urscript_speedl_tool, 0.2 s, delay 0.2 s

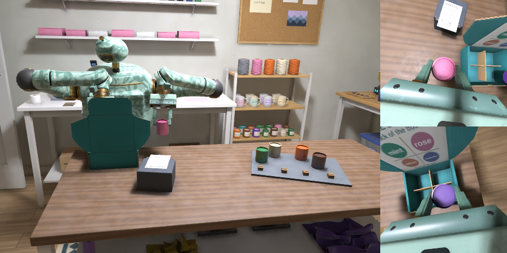R -356 385 1157, 10 86 -51, -99 2 -17, 51. L -108 371 1177, 0 84 -54, -100 -1 0, 51. Base. Camera 528, 1 31 95, 100 -2 0

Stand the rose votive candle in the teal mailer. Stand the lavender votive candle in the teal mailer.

speedl(in_tool([-0.064, -0.013, 0.137, 0.00, 0.00, 0.00]), a=5) # right
rq_move(143) # right
speedl(in_tool([0.000, 0.000, 0.000, 0.00, 0.00, 0.00]), a=5) # left
rq_move(143) # left
set_base([0.000, 0.000, 0.00])
